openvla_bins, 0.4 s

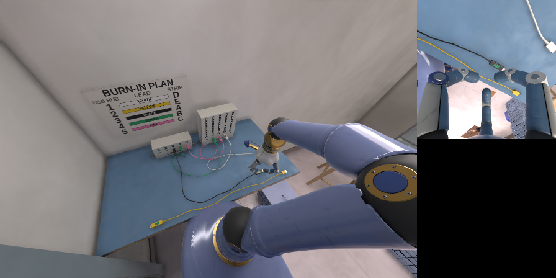R 238 137 644, 0 68 73, 91 -30 28, 30, tips 0 -23 132, 20 12 132, -20 11 133. Base. Camera 1419, 0 -69 -73

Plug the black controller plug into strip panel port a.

130 137 148 128 131 132 45 128 128 128 127 127 128 130 127 127 128 128 128
